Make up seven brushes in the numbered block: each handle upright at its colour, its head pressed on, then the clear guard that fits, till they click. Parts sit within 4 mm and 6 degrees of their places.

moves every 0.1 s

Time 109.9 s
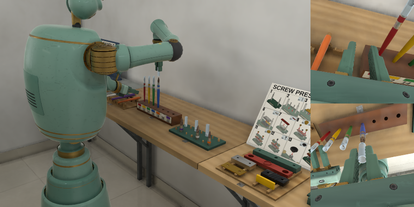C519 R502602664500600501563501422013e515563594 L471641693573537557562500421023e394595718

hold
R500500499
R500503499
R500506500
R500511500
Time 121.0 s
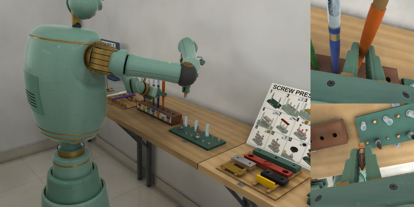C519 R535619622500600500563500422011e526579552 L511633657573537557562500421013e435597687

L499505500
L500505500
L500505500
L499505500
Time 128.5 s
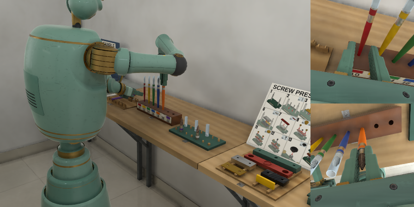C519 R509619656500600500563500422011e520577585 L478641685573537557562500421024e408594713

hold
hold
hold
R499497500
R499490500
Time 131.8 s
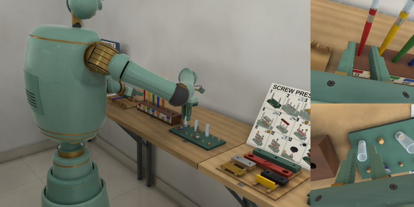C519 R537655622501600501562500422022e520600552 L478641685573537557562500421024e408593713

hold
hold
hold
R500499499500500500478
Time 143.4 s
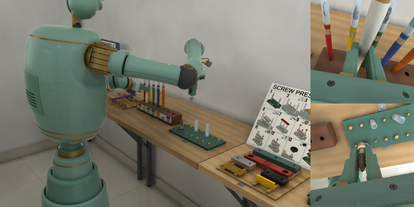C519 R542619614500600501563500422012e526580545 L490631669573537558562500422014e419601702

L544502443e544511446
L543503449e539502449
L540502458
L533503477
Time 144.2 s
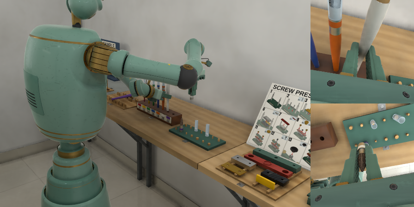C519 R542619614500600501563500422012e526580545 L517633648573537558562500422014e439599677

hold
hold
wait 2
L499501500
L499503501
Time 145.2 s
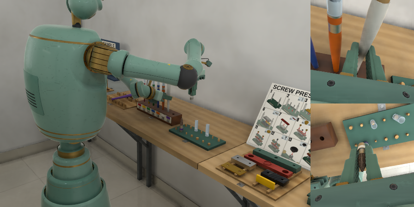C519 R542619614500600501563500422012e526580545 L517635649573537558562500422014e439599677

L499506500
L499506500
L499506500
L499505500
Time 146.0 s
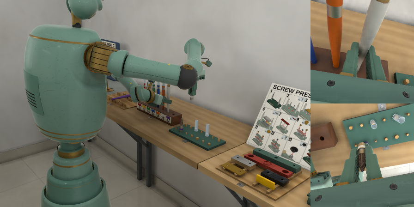C519 R542619614500600501563500422012e526580545 L517640649573537558562500421014e439601676

L499506500
L500506500
L500506500
L499505499
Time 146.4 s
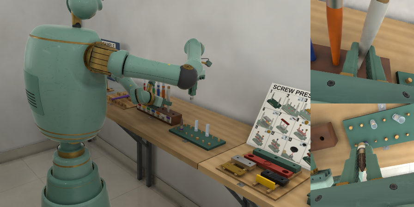C519 R542619614500600501563500422012e526580545 L517643649573537558562500421014e439602675

L499505499
L499505500
L500504500
hold
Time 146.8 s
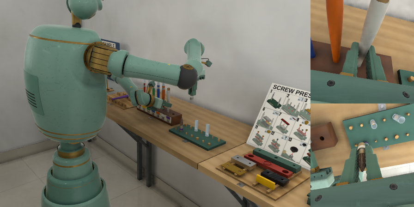C519 R542619614500600501563500422012e526580545 L517645649573537558562500422014e438603674

L499499500
hold
hold
hold
hold
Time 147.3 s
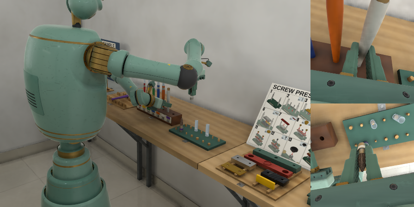C519 R542619614500600501563501422012e526580545 L517645649573537557562500421014e438603674

hold
L500500500500500500511
hold
R499499500
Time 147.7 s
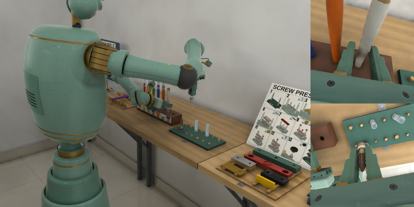C519 R542619614500600501563500422012e526580545 L517645649573537558562500421025e438603674

R495498505 L497498498
R490496512 L494498495
R481493524 L489497492
R472490534 L484496489
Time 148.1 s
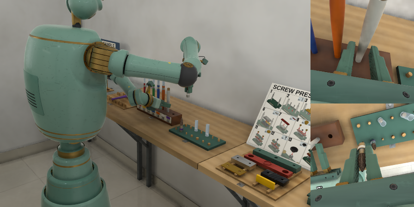C519 R536617621500600501563500422012e526579549 L514644646573537557562500421025e438604674

R466488541 L480495494
R464488544 L476495503
R465490544 L473497518
R466493542 L470497532e478501536
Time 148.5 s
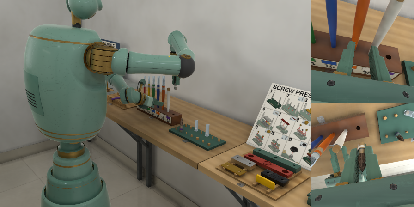C519 R522612639500600500563500422012e526574566 L504643650573537557562500421025e432608680

R473497533 L468497542e474495543
R481499522 L467497545e470491545
R490501511 L468498545e469489542
L469498543e469486539
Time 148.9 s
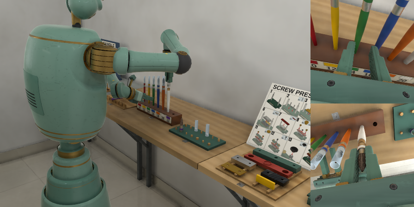C519 R515612648500600501563500422012e523573577 L490641668573537557561500421025e421605698

L475498534
L484498524
R500499499 L491499512
L497499505
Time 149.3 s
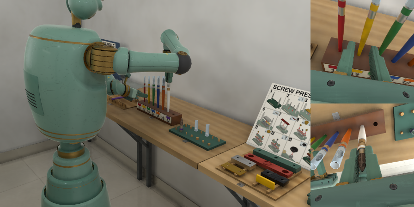C519 R515612647500600501563501422012e523573577 L484641676573537557562500421025e412601707

hold
hold
hold
R500501500
R500503500
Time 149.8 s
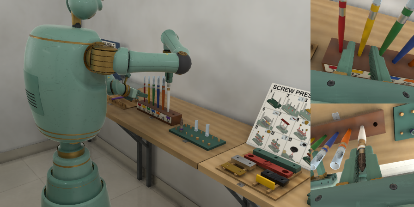C519 R516613648500600501563501422012e523573577 L484641677573537557562500421025e412601707

R499504500
R499505500
R499505500
R500504500
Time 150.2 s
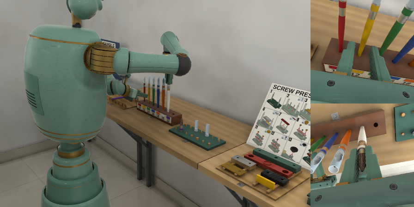C519 R515615648500600501563500422012e523575577 L484641677573537557562500421025e412601707

R500502500
hold
hold
R499502499
R499505499
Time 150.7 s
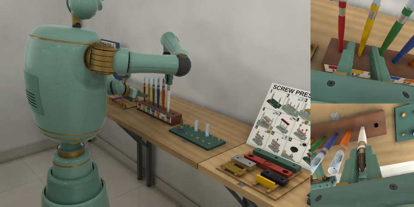C519 R515616648500600501563501422012e523576577 L484641677573537557562500421025e412601707

R500507500
R500507500
R499507500
R499509499
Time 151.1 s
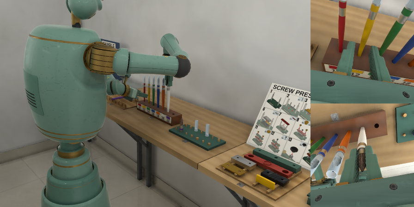C519 R515617648500600501563501422012e523577577 L484641677573537557562500421025e412601707

R500510499
R501508499
R501504499
R500500500
R500499500
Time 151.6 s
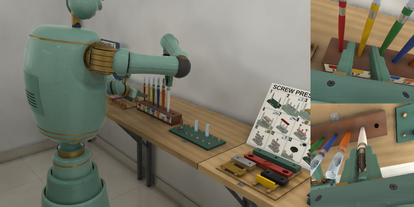C519 R515618648500600501563501422012e523577577 L484641677573537557562500421025e412601707

hold
hold
R500499499500500500512
hold
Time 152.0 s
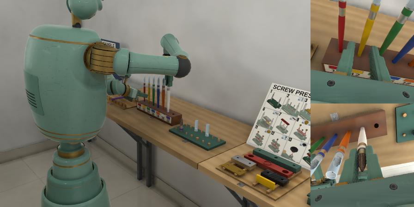C519 R515618648500600501563501422024e523577577 L484641677573537557562500421025e412601707

hold
R499499500
R499495500
R499489500
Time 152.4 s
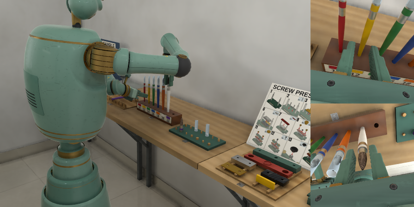C519 R515616648500600501563501422024e523576577 L484641677573537557562500421025e412601707

R500478500
R500468499
R500466499
R501473497
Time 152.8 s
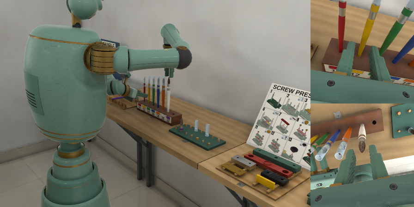C519 R515604647500600501563501422024e524568577 L484641677573537557562500421025e412601707

R507486491
R516499481e505505482
R524515471
R529531465
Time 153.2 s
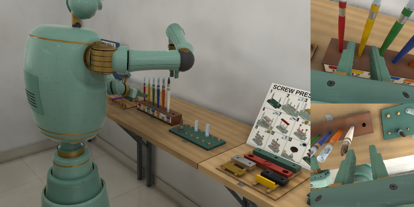C519 R523606639500600501563501422024e526568570 L484641677573537557562500421025e412600707

R531542462
R530548463
R530550464
R529550464
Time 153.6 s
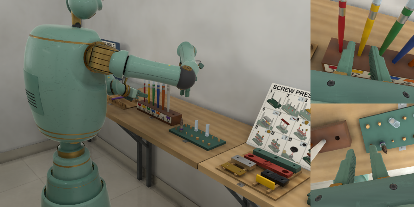C519 R536626623500600501563501422024e526583554 L484641677573537557562500421025e412600707

R529548464
R528547466
R524540471
R517529479
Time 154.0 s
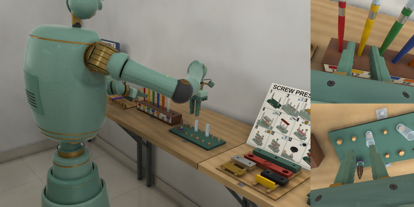C519 R547645610500600501563501422024e522593543 L484641677573537557562500421025e412600707

R510516488
hold
hold
hold
hold
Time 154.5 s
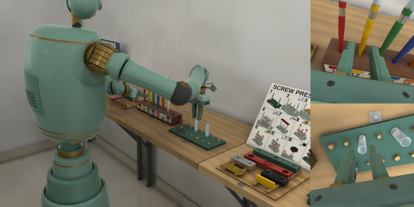C519 R549647608500600501563501422024e521595541 L484641677573537557562500421025e412600707

R500504500
R499509500
R499514500
R499516500
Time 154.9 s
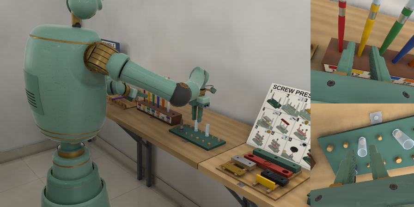C519 R549651608500600501563500422024e520597541 L484641677573537557562500421025e412600707

R499513500
R499506500
R500502500
hold
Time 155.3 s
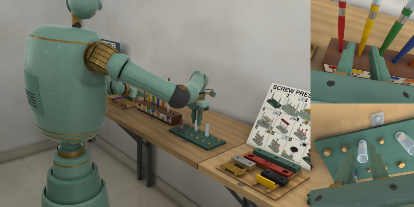C519 R548654608500600501563500422024e519598541 L484641677573537557562500421025e412600707

hold
hold
R499499499500500500476
hold
hold
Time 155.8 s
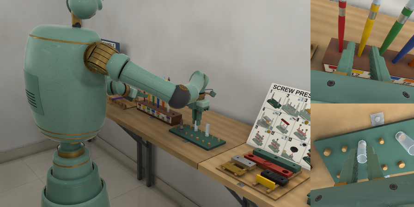C519 R548654608500600501563500422015e519598541 L484641677573537557562500421025e412600707

R500500500
R500497500
R499493500
R499487500
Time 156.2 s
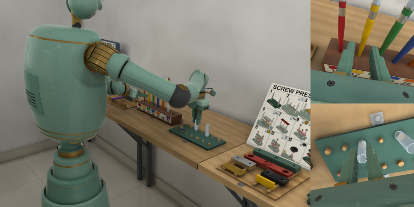C519 R548653608500600501563500422015e520598541 L484641677573537557562500421025e412600707

R499482501
R496476505
R491471511
R484464518
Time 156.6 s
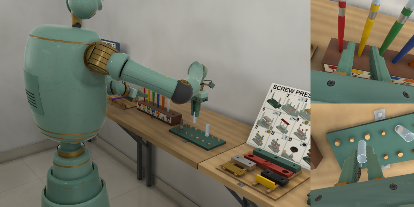C519 R546642611501600501563500422015e522594542 L484641677573537558562500421025e412600707

R479456525
R475451529
R474449530
R474449530
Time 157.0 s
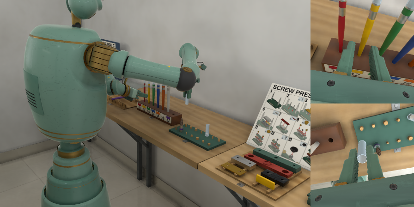C519 R536622623501600501563500422015e525584551 L484641677573537558562500422025e412601707

R474449530
R474450530
R474451531
R473457531
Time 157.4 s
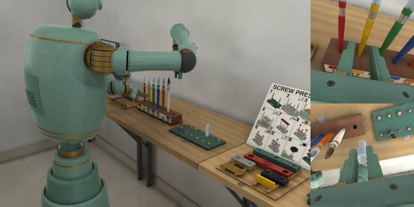C519 R525602636500600501563500422015e527568564 L484641677573537558562500422025e412601707

R472468532
R475482529
R481493522
R489500513
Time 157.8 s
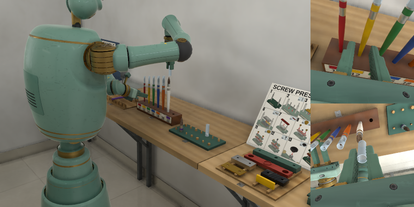C519 R516595647500600500563500422015e524560576 L484641677573537558562500422025e412601707

hold
R499500500
hold
hold
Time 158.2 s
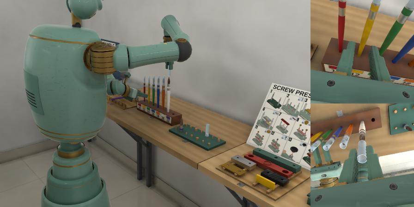C519 R515595647500600501563501422015e523560578 L484641677573537557562500421025e412600707

R500502500
R500505500
R499510500e500512502
R499514499
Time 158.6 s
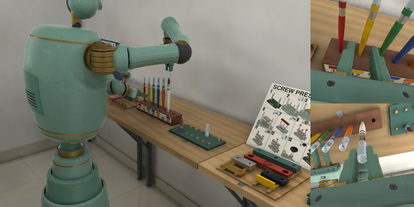C519 R515599647500600501563501422015e523562578 L484641677573537557562500421025e412600707

R500518499
R500518499
R499518500
R499517500
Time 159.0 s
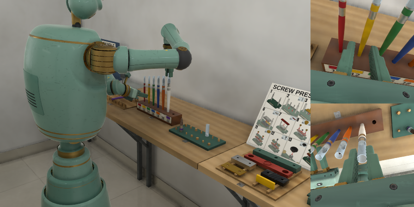C519 R515606647500600501563501422015e523568577 L484641677573537557562500421025e412600707

R499515500
R500511499
R500508499
R500508499
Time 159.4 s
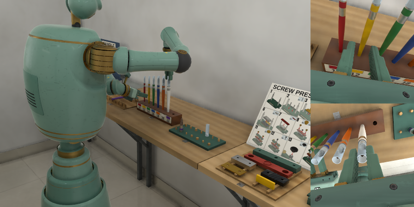C519 R515609647500600501563501422015e523572577 L484641676573537557562500421025e412600707

R500509500
R500507500
R500503500
R500499499 L500500500
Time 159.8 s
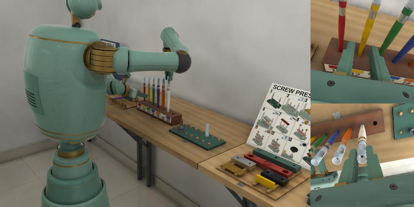C519 R515610647500600501563501422015e523572577 L484641677573537557562500421025e412600707

R500498499
hold
R499498500
hold
hold
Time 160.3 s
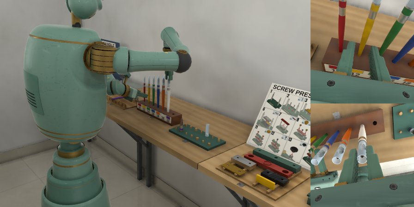C519 R515609647500600501563501422015e523571577 L484641677573537557562500421025e412600707

hold
R500499499500500500510
hold
hold
R499500500
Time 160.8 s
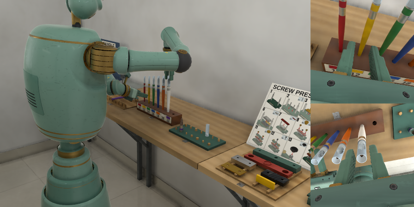C519 R515609647500600501563501422025e523571577 L484641677573537557562500421025e412600707

R499496500 L497499503
R499489500 L491499510
R500482500 L482500522
R499478500 L472500535
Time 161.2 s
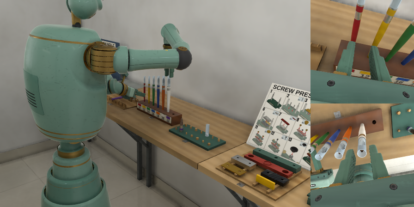C519 R516604647500600501563501422025e524568577 L479641683573537557562500421025e408598710

R500479497 L467500542498500503500e463470530
R502486492 L466500543495500507500e461460529
R507500480 L470502540490500513500e461454525
R512515466 L475503535485500520500
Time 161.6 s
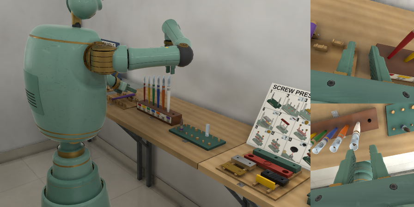C519 R517601642500600501563501422025e525564574 L466642701567552553562500421025e392583722

R514531457 L477503530481499525500
R515543455 L478501527480499526500
R515551456 L478501526480499526500e473465504
R515553457 L479502525479500526500e481474501
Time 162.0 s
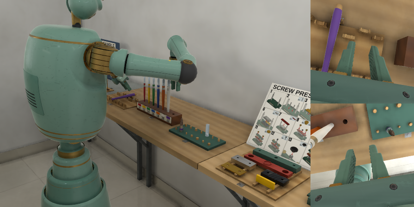C519 R524619624500600501563501422025e527577554 L457643712541584534562501422025e379566726

R515553457 L482506521479500526500e495480500
R514552458 L487509517479500526500e512487499
R512544464 L489512513479500527500
R509531474 L491513511479500526500
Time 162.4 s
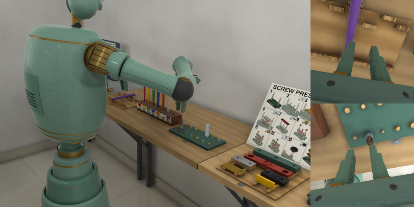C519 R529639608500600501563501422025e522590537 L451647719507600506562501421025e381560725

R505517486 L491513510479500525500
R502507494 L491511510480500524500
L493508508484500520500e535519492
Re499503501 L495506504489500514500e525519493
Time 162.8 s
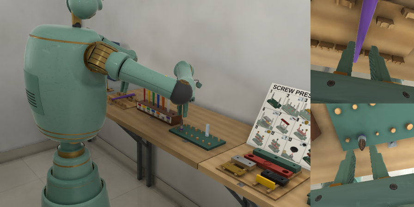C519 R530642605500600501563500422025e521591533 L448651723476595481562500421025e396565723

L496503502494500508500
L498501501497500504500
R499499500
L500500499
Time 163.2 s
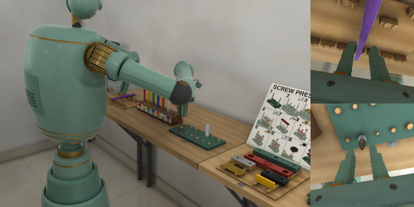C519 R530642605500600501563500422025e520592533 L448652724471593477562500421025e400569722

hold
R499504500 L499503500
R500513500 L499509500
R500524500 L499515500
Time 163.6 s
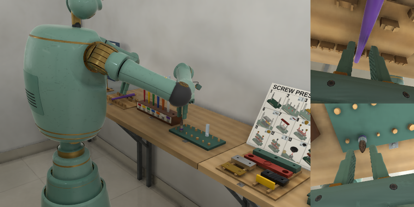C519 R530646605500600501563500422025e520594533 L447655724471593477562500422025e401570721

R500532500 L500520500
R499530499 L500518500
R499520499 L499512500
R500509499 L499505500
